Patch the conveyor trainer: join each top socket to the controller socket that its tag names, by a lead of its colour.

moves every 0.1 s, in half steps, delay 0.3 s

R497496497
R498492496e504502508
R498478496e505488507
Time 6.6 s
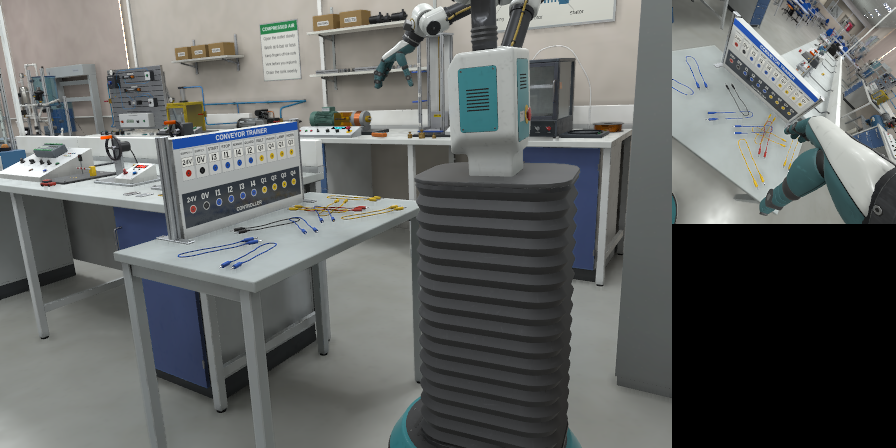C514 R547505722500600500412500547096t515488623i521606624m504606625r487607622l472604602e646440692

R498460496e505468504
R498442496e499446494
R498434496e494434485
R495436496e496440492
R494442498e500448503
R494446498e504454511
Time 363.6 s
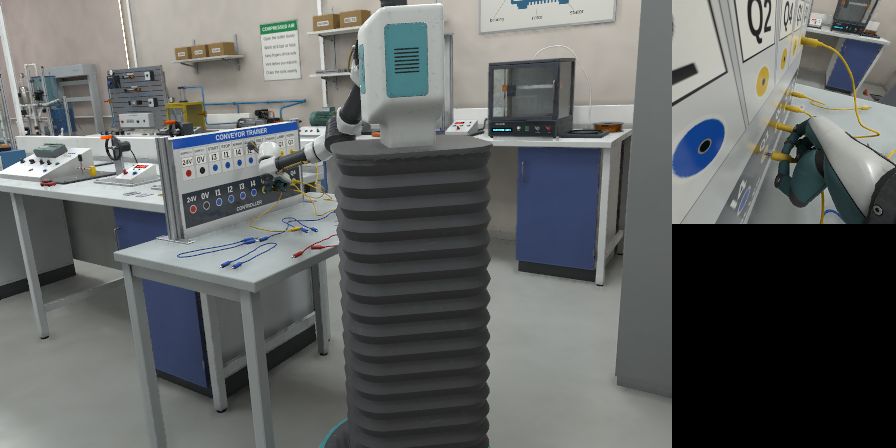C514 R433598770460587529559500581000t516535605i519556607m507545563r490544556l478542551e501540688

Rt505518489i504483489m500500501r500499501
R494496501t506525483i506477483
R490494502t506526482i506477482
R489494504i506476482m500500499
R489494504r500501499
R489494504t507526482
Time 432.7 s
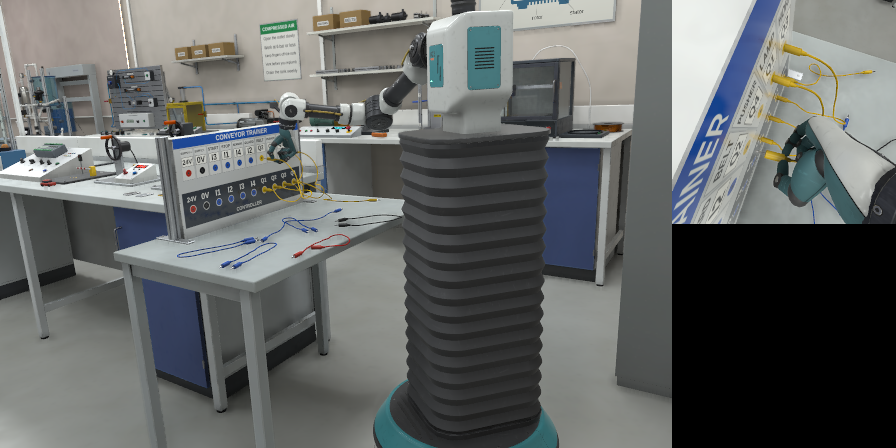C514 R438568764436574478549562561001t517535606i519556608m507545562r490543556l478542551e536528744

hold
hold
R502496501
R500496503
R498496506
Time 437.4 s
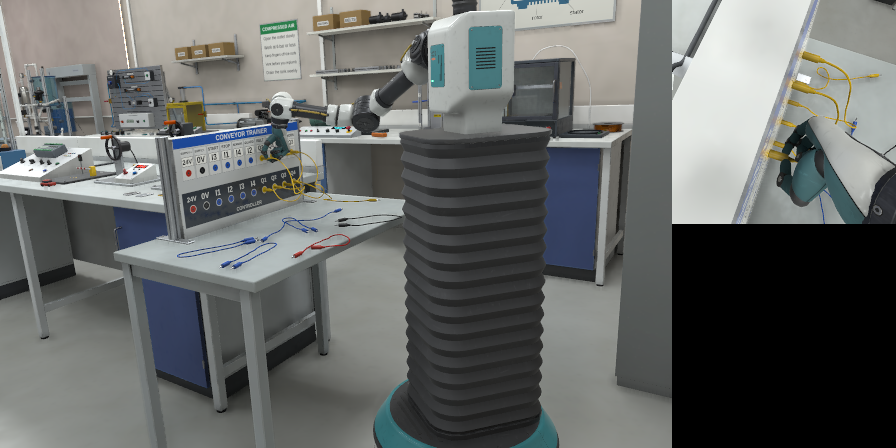C514 R431567768436574478550561561000t514537605i519557608m507545563r490543556l478542551e525528736

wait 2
R504498498t503514491i503485491
Rt499500500i500499500
Rt500498500i500502500
R504496498t500496500i500504500
R507492501t500494499i499507499m500499503r500499502l500499501
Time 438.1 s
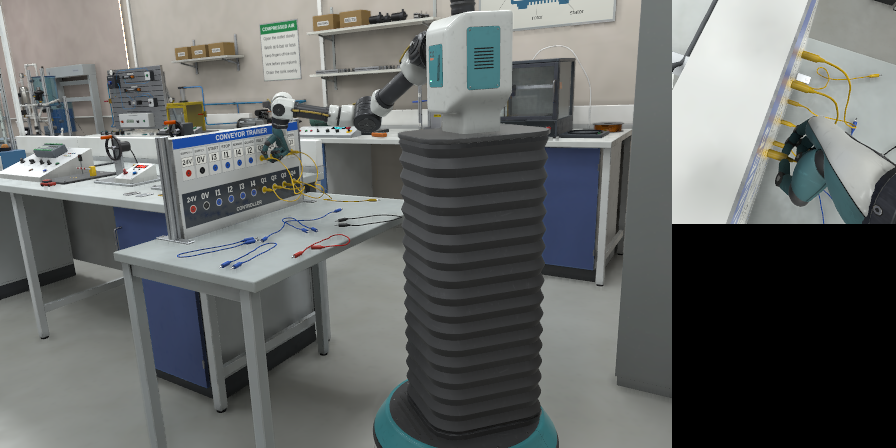C514 R431567768437574478550561562000t516537606i519556608m507545563r490543556l478542551e527529737

R510486503t501494500i499506499m500499507r500498506l501497503
R515480504t501497501m500498507r500499504l500499504
R519474502t502501501i500501500m500499507r500497504l500499503
R528466497505494497500r500498504l500501504
R537460489512486492500i500499500m500500503r500499505l501499504
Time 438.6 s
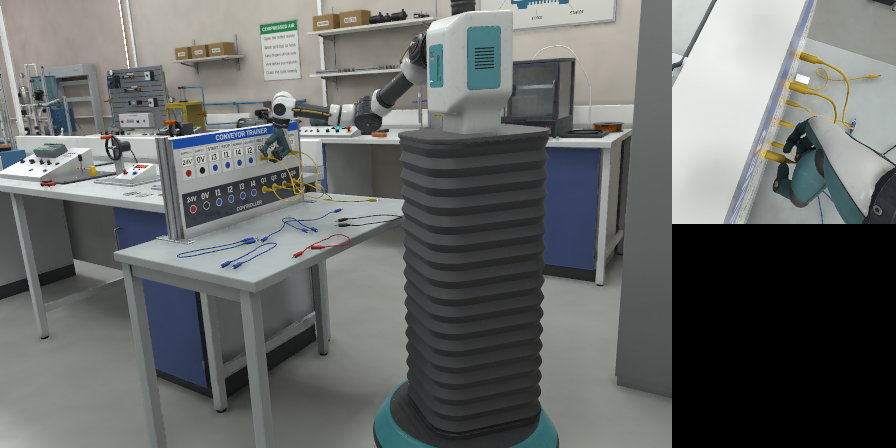C514 R432567768437574478550561561007t516531606i518562608m507545565r490543557l478541551e528528738

R550464476517478483500l501499504
R556470466519474479500
R557474458519470477500
R552476455518466478500
R551488456513464477500m500501501
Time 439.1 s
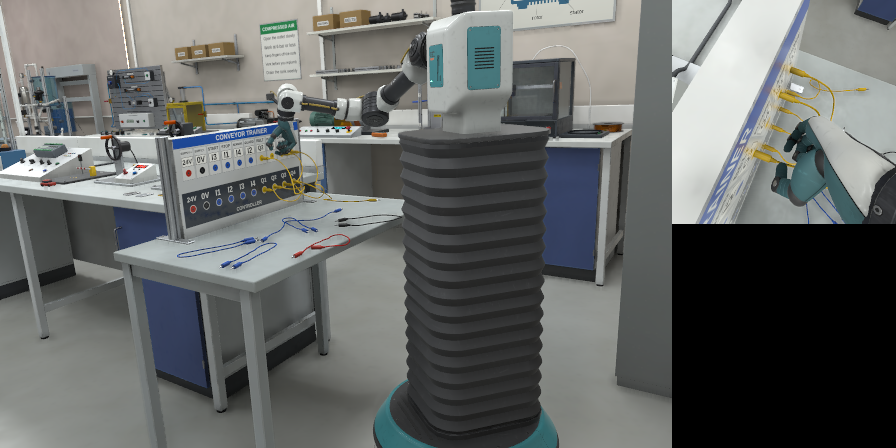C514 R440560767442579479548554569008t518531607i518564608m507543573r490540566l479539558e534524746

R551506459510464475500
R552530467507464475500
R550540476504464475500
R538534485505462478500
R522514489505460484500
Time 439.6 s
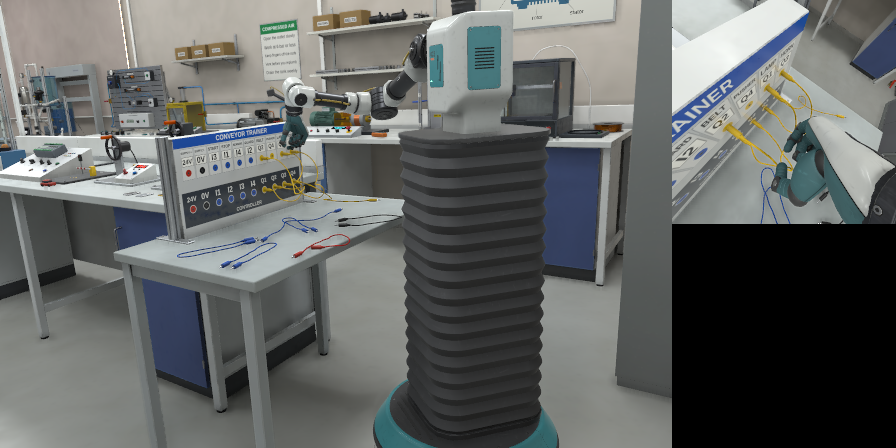C514 R453558758464590477536536586008t518531607i518563608m507544574r490540566l479539559e542520752

R511502493506458489500
R507496495505458491500
R506498492503458490500
R508504491502458488500
R513512487500460484500
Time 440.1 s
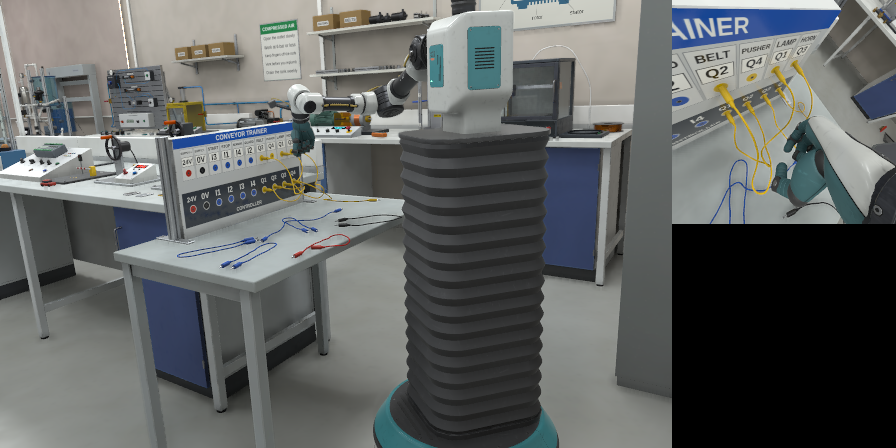C514 R461564754486596474511528595008t518531607i518563608m507544574r490540566l479539559e546518755

R517518485498460483500
R521522481494460482500
R525526479494462482500
R530528478492462481500
R532532477491464480500
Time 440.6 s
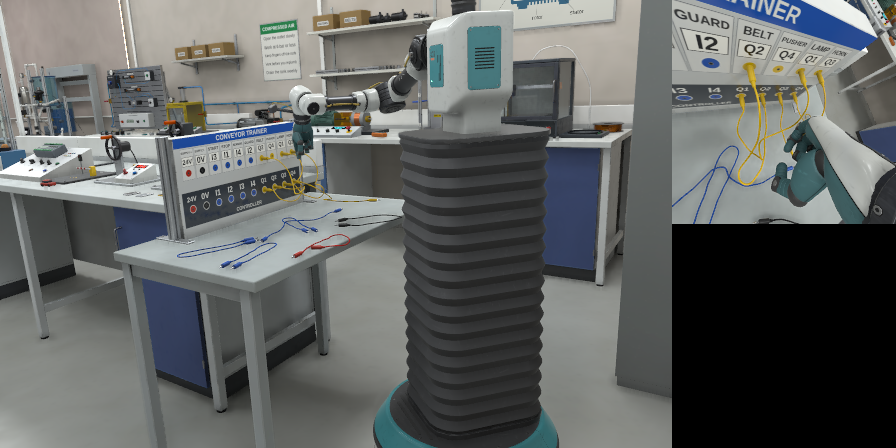C514 R465567752506596473482527594008t518531607i518563608m507544574r490540566l479539559e548516756

R534532476488464480500
R534534476486464479500
R536530478487462482500
R532528477487464482500
R525522479486462486500
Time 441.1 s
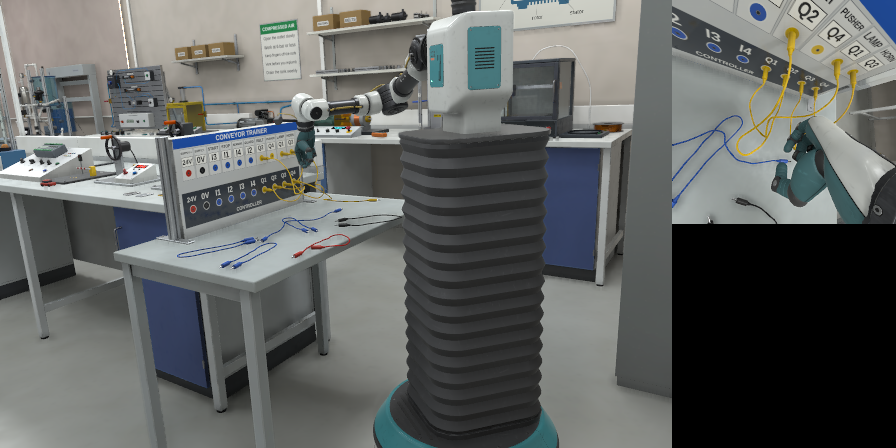C514 R472574747529591472459538583008t518531607i518563608m507544574r490540566l479539559e549518756

R519518479484462487500
R514512483485460490500
R511510483483460492500
R507508485482460493500
R506506487483460496500
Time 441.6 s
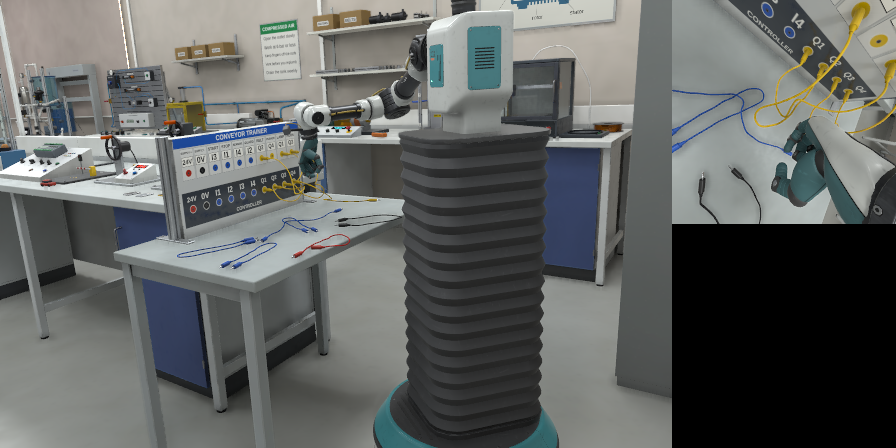C514 R480581743550583475442554562008t518531607i518563608m507544574r490540566l479539559e551521755

R503506487483460496500
R502506488484460497500
R500504490483460499500
R498502493484460500500
R497500495483460502500
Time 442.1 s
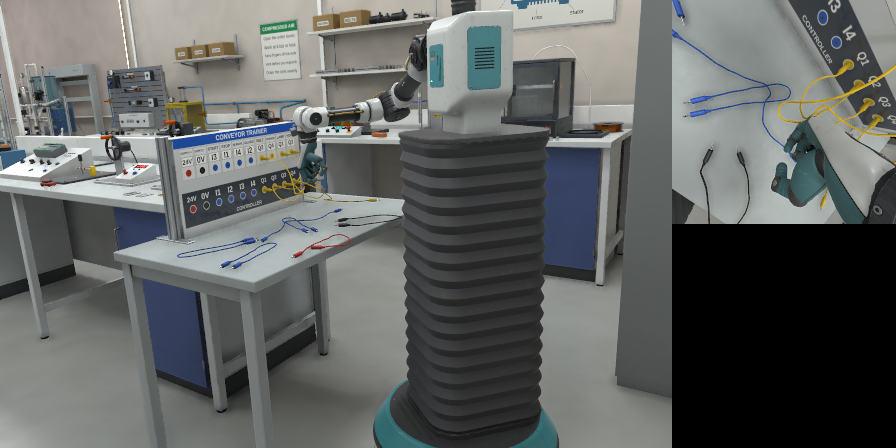C514 R482583740561577482430564532008t518531607i518563608m507544574r490540566l479539559e550523753

R497500495483460502500
R499502494483460502500
R501504493483460502500
R505508491483460502500
R508510491482460501500
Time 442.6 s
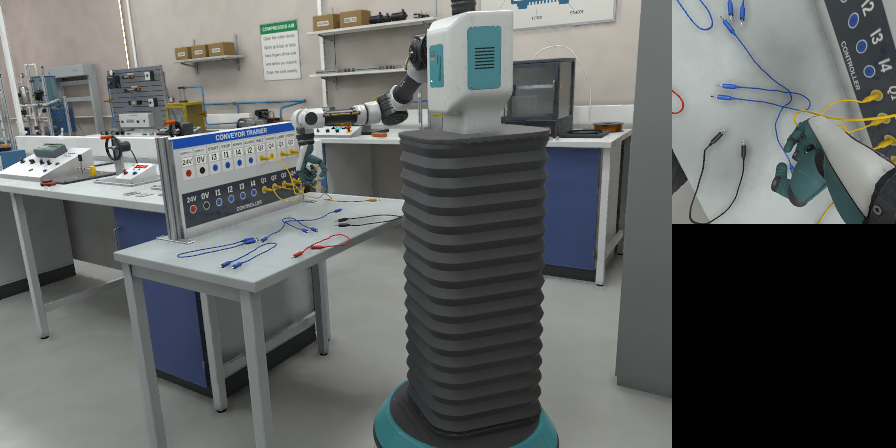C514 R482584739566575493425566499008t518531607i518563608m507544574r490540566l479539559e548526751

R512512489480462499500
R513512487479462501500
R514512486479462501500
R516512487479462501500
R516510487479462501500
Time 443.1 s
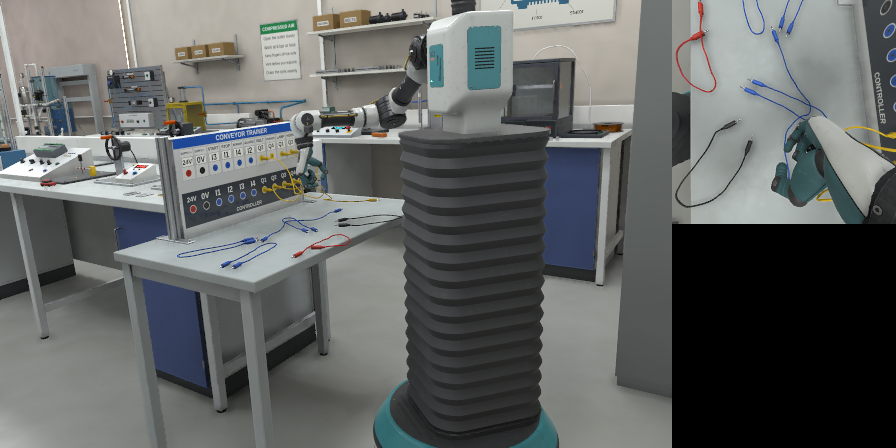C514 R483587738566575503430563465008t518531607i518563608m507544574r490540566l479539559e547528749

R516510487478462502500
R514508488476462504500
R516508490476464504500
R516508490476464504500
R517510488476466504500
